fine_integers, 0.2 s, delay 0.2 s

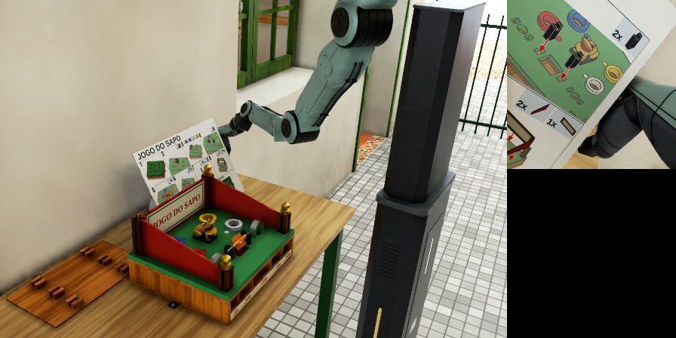R 717 -253 86, 11 1 -99, 99 7 11, 56, tips 19 18 148, 31 93 150, 8 94 150, -13 48 80. Base. Camera -382 1115 857, 51 -75 -42, -82 -57 4
71706,-25254,8551,20950,22396,1227,5620,1914,1823,14849,3097,9339,14981,836,9366,14993,-1350,4817,7962,0,0,0

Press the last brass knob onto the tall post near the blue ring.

71662,-25425,8558,18204,24268,1143,5629,1913,1814,14836,3091,9256,14979,847,9423,15009,-1349,4816,7971,-2,0,-1
